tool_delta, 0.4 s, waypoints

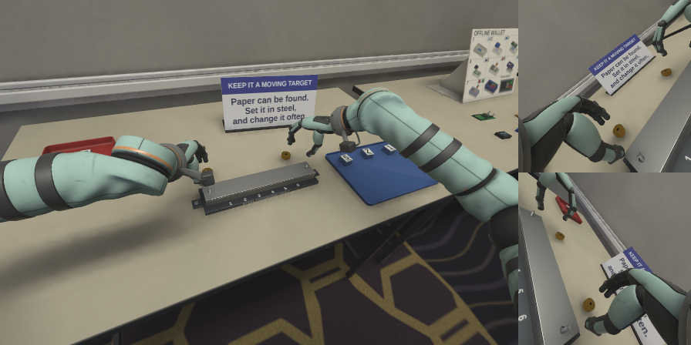R 135 347 455, -16 98 14, -76 -21 62, 44, tips 13 11 105, 20 67 106, 6 67 105. L -106 352 355, 20 94 27, 9 26 -96, 45, tips 13 -10 105, 20 -67 105, 5 -68 105. Base. Head -14 27. Camera 1220, 5 70 71, 100 -7 0

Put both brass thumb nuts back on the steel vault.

R480515510493474463499t500501500i500500500m500500500 L473485509511486527497t500498500i500500500m500502500 B500500500 E501500
